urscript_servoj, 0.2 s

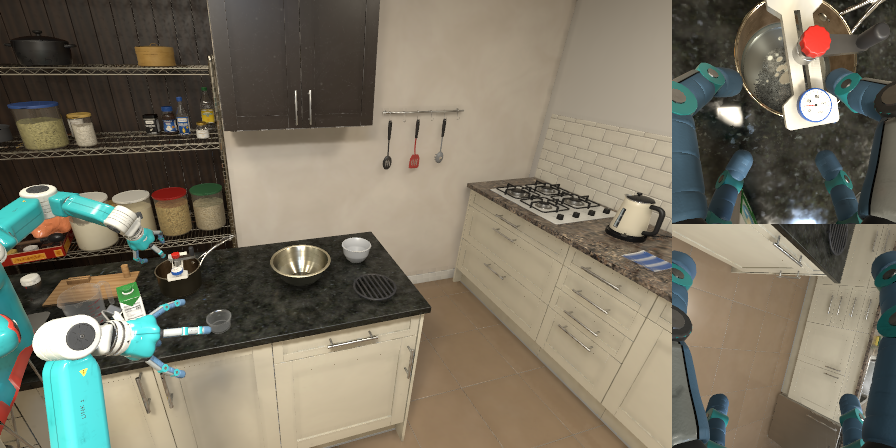R joints 45 23 -17 133 35 -106 84, 461 -119 343, 69 38 -61, 70 -55 45, 126, tips 0 -73 123, 72 0 123, 0 72 123, -72 0 123. L joints 37 90 -40 125 -121 94 80, 397 503 233, 27 48 -84, 75 45 49, 71, tips 0 43 123, 42 0 123, 0 -42 123, -42 0 123. Torso joints 600. Base. Camera 509 -753 886, 40 80 -44, 90 -44 1
servoj([0.7783, 0.3952, -0.2948, 2.3193, 0.6032, -1.8518, 1.4632]) # right
rq_move(0) # right
set_thumb([0.000, -0.073, 0.123]) # right
set_index([0.072, 0.000, 0.123]) # right
set_middle([0.000, 0.072, 0.123]) # right
set_ring([-0.072, 0.000, 0.123]) # right
servoj([0.6513, 1.5793, -0.6925, 2.1793, -2.1163, 1.6326, 1.4034]) # left
rq_move(111) # left
set_thumb([0.000, 0.043, 0.123]) # left
set_index([0.042, 0.000, 0.123]) # left
set_middle([0.000, -0.042, 0.123]) # left
set_ring([-0.042, 0.000, 0.123]) # left
set_torso([0.600])
set_base([0.000, 0.000, 0.0000])

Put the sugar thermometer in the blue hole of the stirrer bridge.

servoj([0.6440, 1.5900, -0.7280, 2.3253, -2.2842, 1.7366, 1.4995]) # left
rq_move(110) # left
set_index([0.043, 0.000, 0.123]) # left
set_base([0.000, 0.000, 0.0003])
